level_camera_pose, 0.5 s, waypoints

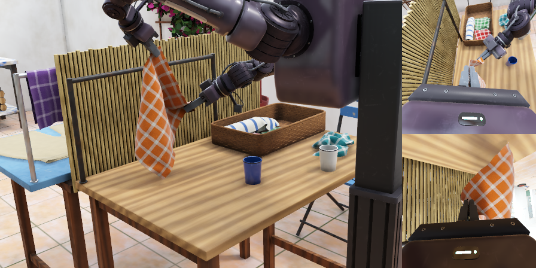R -60 362 1476, -83 52 22, -25 2 -97, 2. L -150 167 1414, 37 72 59, 66 24 -71, 2. Camera 583, -2 29 96, 100 5 0
R485590619417552522475502403002 L462542603537572559566524429002

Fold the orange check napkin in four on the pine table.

R491585624424565503501505400000 L460545604540570559566524428000
